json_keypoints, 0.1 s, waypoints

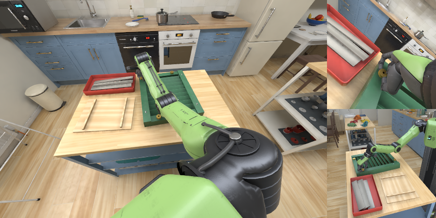R 735 -291 52, 0 0 -100, 95 -31 0, 4, tips 7 33 106, 28 60 107, 6 44 71, -10 41 65. Base. Head -35 52. Camera 111 -43 541, 51 -35 -79, -57 -82 0
{"arm": {"points": [735.1, -290.8, 171.7, 723.7, -286.9, 51.7, 746.5, -294.4, 51.7], "thumb": [6.7, 33.3, 106.2], "index": [28.3, 60.2, 107.5], "middle": [6.2, 44.4, 71.1], "ring": [-9.9, 40.8, 64.5]}, "base": [0.0, 0.0, 0.000], "head": [-0.609, 0.906]}

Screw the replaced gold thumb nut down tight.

{"arm": {"points": [735.4, -290.9, 171.5, 725.5, -287.0, 51.5, 744.4, -293.4, 51.4], "thumb": [15.1, 35.5, 104.3], "index": [20.9, 58.3, 105.7], "middle": [6.2, 44.4, 70.4], "ring": [-9.9, 40.8, 63.7]}, "head": [-0.608, 0.906]}
